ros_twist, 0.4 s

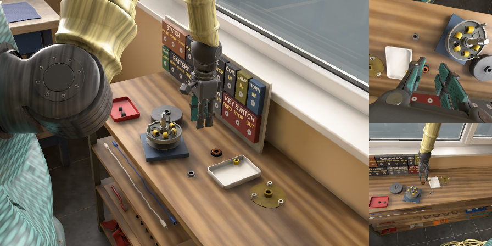R 604 -475 149, 0 1 -100, 93 37 0, 34. Base. Camera -564 -397 898, 84 -2 -55, -1 -100 2

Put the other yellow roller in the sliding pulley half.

twist: {linear: {x: -0.066, y: -0.147, z: -0.024}, angular: {x: 0.00, y: -0.02, z: 1.71}}
gripper: {position: 0.034}
cmd_vel: {linear: {x: 0.000, y: 0.000}, angular: {z: 0.000}}
